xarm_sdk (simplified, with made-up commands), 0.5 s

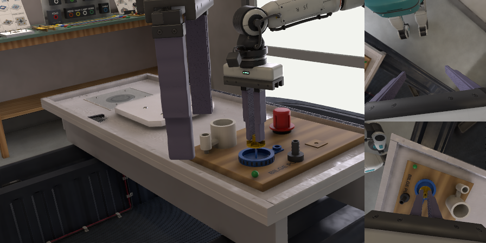R 387 -426 861, -1 0 -100, 85 -52 -1, 14. L 425 117 1083, 0 0 -100, 0 100 0, 128. Base. Camera 332 596 1250, 20 -93 -32, -98 -18 -9
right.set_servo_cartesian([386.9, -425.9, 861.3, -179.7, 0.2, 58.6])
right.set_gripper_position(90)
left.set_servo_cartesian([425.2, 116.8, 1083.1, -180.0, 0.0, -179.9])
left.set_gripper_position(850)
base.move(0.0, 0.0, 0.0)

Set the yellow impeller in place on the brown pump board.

right.set_servo_cartesian([387.0, -425.8, 850.2, -180.0, 0.1, 58.7])
right.set_gripper_position(0)
left.set_servo_cartesian([425.3, 116.8, 1083.1, -180.0, 0.0, -179.9])
base.move(0.0, -0.1, 0.0)
